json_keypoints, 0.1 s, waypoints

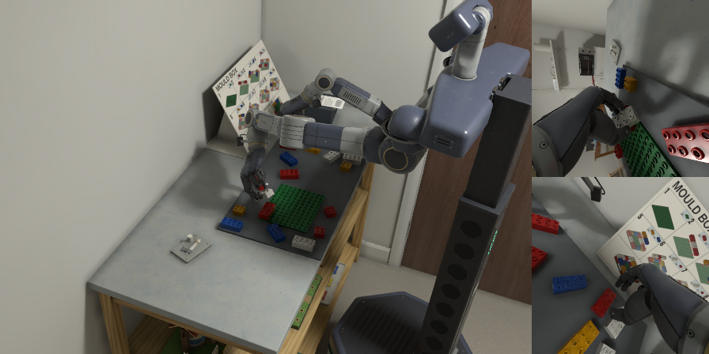R 612 -109 81, 0 0 -100, 87 50 0, 40, tips 15 20 125, 24 74 126, 7 74 125, -10 40 66, -21 39 60. L 503 223 62, -64 7 -77, -10 -99 0, 26, tips 16 -27 124, 23 -68 125, 6 -68 125, -10 -40 63, -21 -39 57. Base. Camera -300 1441 1269, 43 -66 -62, -83 -56 3
{"right": {"points": [611.6, -108.7, 201.1, 585.8, -123.8, 81.1, 637.5, -94.1, 81.1], "thumb": [15.3, 19.5, 124.5], "index": [24.0, 74.5, 125.6], "middle": [6.6, 73.8, 124.9], "ring": [-9.7, 40.3, 66.2], "little": [-21.2, 39.2, 59.9]}, "left": {"points": [579.7, 214.7, 153.5, 500.5, 199.9, 61.7, 505.2, 245.4, 61.7], "thumb": [15.5, -27.3, 124.2], "index": [23.2, -68.3, 125.3], "middle": [6.0, -67.9, 125.4], "ring": [-10.2, -40.0, 63.3], "little": [-21.0, -39.3, 56.7]}, "base": [0.0, 0.0, 0.000]}

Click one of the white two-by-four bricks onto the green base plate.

{"right": {"points": [611.4, -109.3, 202.0, 585.2, -123.3, 81.9, 637.2, -93.8, 82.0], "thumb": [15.5, 20.2, 124.5], "index": [24.0, 74.6, 125.6], "middle": [5.6, 74.2, 125.4], "ring": [-9.8, 39.6, 66.0], "little": [-20.6, 38.8, 59.4]}, "left": {"points": [577.8, 211.6, 164.3, 499.8, 206.9, 71.9, 505.9, 238.0, 70.6], "thumb": [18.3, -56.8, 113.4], "index": [21.5, -54.3, 121.5], "middle": [5.5, -52.9, 119.5], "ring": [-10.1, -40.1, 59.2], "little": [-20.9, -39.5, 53.8]}, "base": [0.2, 0.6, 0.000]}
